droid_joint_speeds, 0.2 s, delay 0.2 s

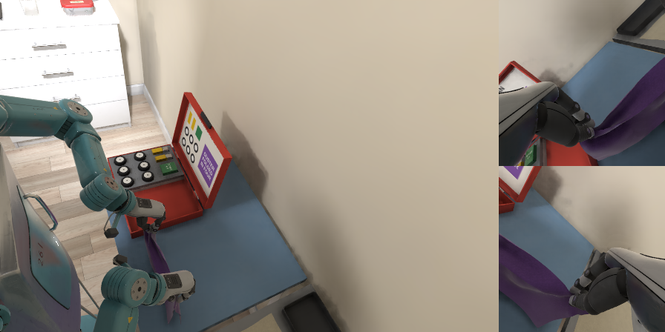R joints 6 23 -42 132 -10 -94 49, 345 -129 157, 0 0 -100, 100 -7 0, 0, tips 14 36 125, 22 48 125, 5 48 125. L joints 51 34 -88 127 12 -91 86, 355 83 156, 0 0 -100, -100 7 0, 0, tips 15 -38 125, 24 -48 125, 5 -49 124. Torso joints 413. Base. Camera 228 -423 986, 45 53 -72, 85 -51 16

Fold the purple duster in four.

[0.08, -0.04, 0.05, -0.59, 0.06, 0.51, 0.03, 1.00, 0.000, 0.000, 0.000, 0.000, 0.000, 0.000, 0.000, 0.000, 0.000, -0.07, -0.10, -0.02, -0.59, -0.07, 0.48, -0.07, 1.00, 0.000, 0.000, 0.000, 0.000, 0.000, 0.000, 0.000, 0.000, 0.000, 0.001, 0.000, 0.000, 0.00]
